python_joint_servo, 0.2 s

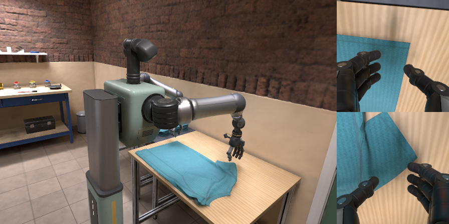R joints 96 18 -124 62 -64 20 136, 655 -204 87, -1 0 -100, 100 0 -1, 49, tips 0 -34 145, 23 33 146, 0 33 147, -23 34 146. L joints 99 37 -122 85 -64 9 -42, 585 284 88, 0 0 -100, 100 1 0, 39, tips 0 28 144, 23 -29 146, 0 -29 146, -23 -29 146. Torso joints 789. Base. Camera -406 -860 737, 59 75 -30, 79 -61 4
right.servo_j([1.674, 0.315, -2.159, 1.075, -1.120, 0.345, 2.380])
right.gripper.move(0.049)
right.move_thumb(0.000, -0.034, 0.145)
right.move_index(0.023, 0.033, 0.146)
right.move_middle(0.000, 0.033, 0.147)
right.move_ring(-0.023, 0.034, 0.146)
left.servo_j([1.735, 0.651, -2.133, 1.480, -1.119, 0.164, -0.732])
left.gripper.move(0.039)
left.move_thumb(0.000, 0.028, 0.144)
left.move_index(0.023, -0.029, 0.146)
left.move_middle(0.000, -0.029, 0.146)
left.move_ring(-0.023, -0.029, 0.146)
torso.move(0.789)
base.move(0.000, 0.000, 0.000)

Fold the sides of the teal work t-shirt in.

right.servo_j([1.628, 0.234, -2.178, 0.931, -1.105, 0.384, 2.346])
right.gripper.move(0.050)
right.move_thumb(0.000, -0.035, 0.145)
right.move_index(0.023, 0.033, 0.147)
right.move_ring(-0.023, 0.033, 0.147)
left.servo_j([1.705, 0.629, -2.136, 1.437, -1.095, 0.159, -0.744])
left.gripper.move(0.026)
left.move_thumb(0.000, 0.016, 0.141)
left.move_index(0.023, -0.023, 0.145)
left.move_middle(0.000, -0.023, 0.145)
left.move_ring(-0.023, -0.023, 0.145)
